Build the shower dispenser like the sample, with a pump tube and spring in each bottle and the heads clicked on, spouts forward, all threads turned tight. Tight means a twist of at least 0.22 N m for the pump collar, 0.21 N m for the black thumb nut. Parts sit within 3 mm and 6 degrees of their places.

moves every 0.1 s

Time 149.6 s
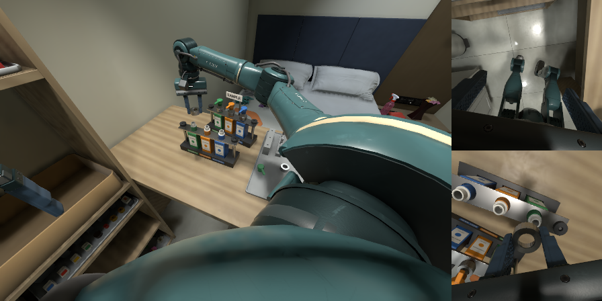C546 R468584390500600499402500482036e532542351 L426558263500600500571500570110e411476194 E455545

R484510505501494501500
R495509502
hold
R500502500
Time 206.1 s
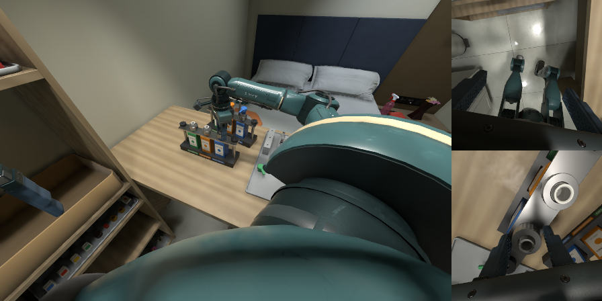C546 R498603375501600500458501591046e564556344 L426558263500600500571500570110e410476194 E455545

R500499500500446501500
R500500500500446500500
R500500500501446500500
R500500500500447501500
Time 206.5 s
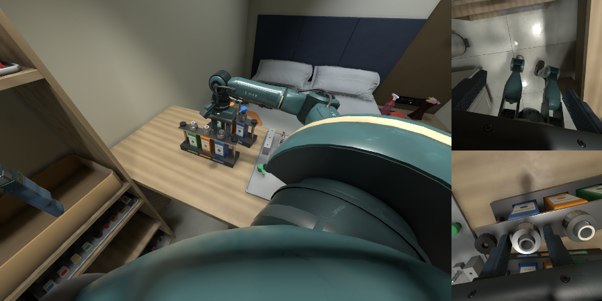C546 R497603375501600500406501534046e564555344 L426558263500600500571500570110e410476194 E455545

R500500500500447501500
R500500500500446501500
R500499500501446500500
R500499500501447500500
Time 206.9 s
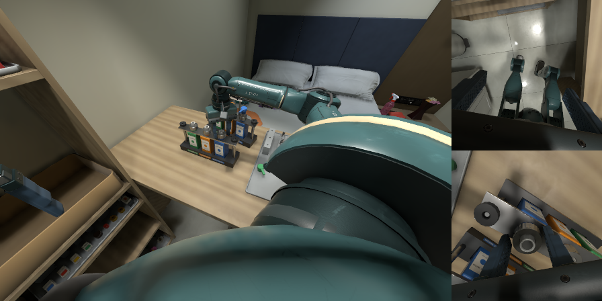C546 R498602375501600500410501457046e564554344 L426558263500600500571500570110e410476194 E455545

R500500500500458500500
R500501500500479500500
R500500500500494500500
hold
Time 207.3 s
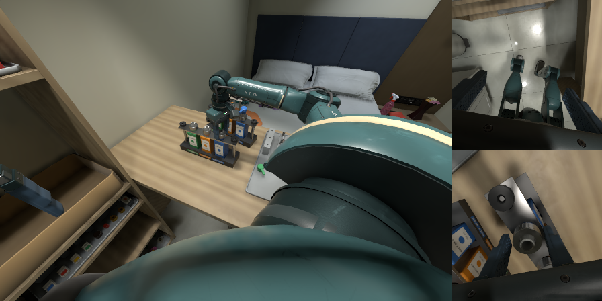C546 R498603375501600500432501426046e564554344 L426558263500600500571500570110e410476194 E455545

hold
R500500500500501500480
hold
hold
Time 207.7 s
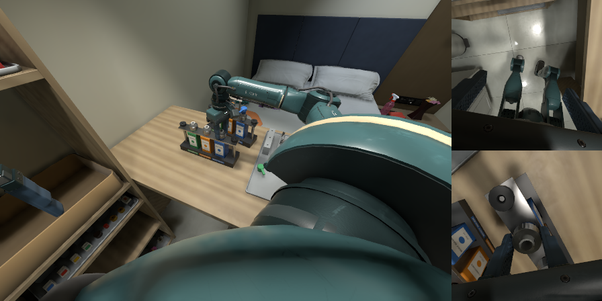C546 R498602375501600500432500427037e564554344 L426558263500600500571500570110e410476194 E455545

hold
R500500500500512500500
R500501500500533500500
R500501500500547500500
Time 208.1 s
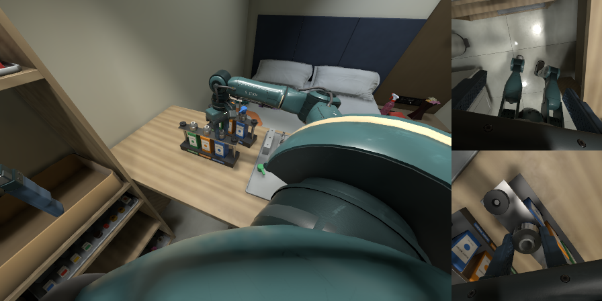C546 R498602375501600500418501443036e564554344 L426558263500600500571500570110e410476194 E455545

R500501500500552500500e501498500
R500501500500553500500
R500501500500555500500
R500501500500555500500
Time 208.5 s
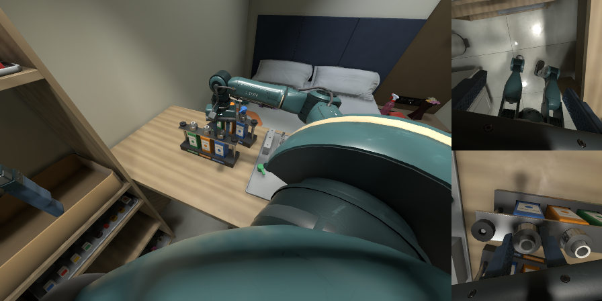C546 R498603375501600500401501517036e565554344 L426558263500600500571500570110e410476194 E455545

R500501500499554500500
R500501500499554500500
R500501500500554499500
R500501500500554499500
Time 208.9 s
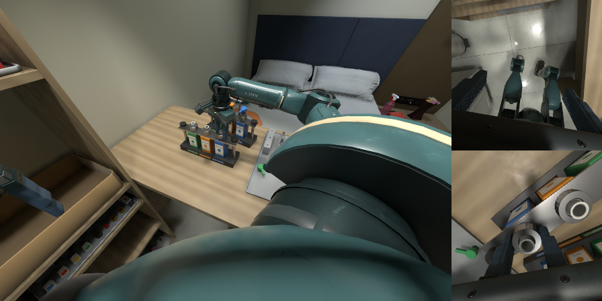C546 R497603375501600500443500582036e564555344 L426558263500600500571500570110e410476194 E455545

R500501500500554500500
R501501500500554500500
R500501500499553499500
R500501500499554499500
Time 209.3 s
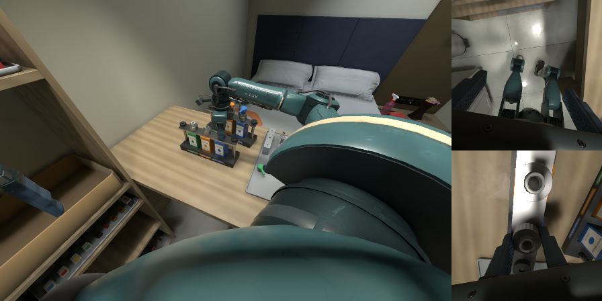C546 R498603375501600500509499600036e564556344 L426558263500600500571500570110e410476194 E455545

R500501500500554499500
R500501500500554500500
R501501500499553500500
R500501500499554500500
